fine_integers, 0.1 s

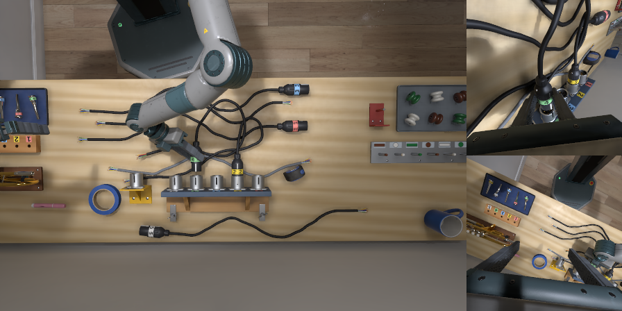R 518 -308 365, 0 0 -100, 0 100 0, 128. L 696 67 48, 63 40 -67, 21 74 64, 41. Base. Camera 676 216 1132, 5 -2 -100, 28 96 0
51847,-30825,36531,-18,-31390,-30,12800,69613,6655,4830,5659,23750,7856,4061,0,0,0

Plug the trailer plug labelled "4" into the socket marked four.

51850,-30836,36524,-18,-31396,-27,12800,69898,6513,4927,5608,23716,7846,3067,-14,-5,-2
